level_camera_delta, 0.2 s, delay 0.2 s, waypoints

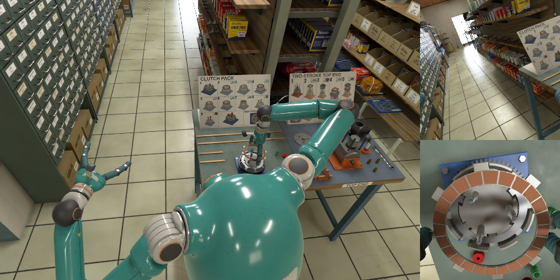R 251 891 840, -1 100 0, -4 0 100, 112, tips 0 -66 146, 12 67 146, -12 60 147. L -333 673 598, 17 7 98, 92 36 -19, 126, tips 0 75 145, 12 -74 147, -12 -74 147. Base. Camera 1011, 3 70 72, 100 -4 0

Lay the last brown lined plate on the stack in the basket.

R500517498500500500486t500513502i500483503m500498500 L501500499500499501500 B500500500
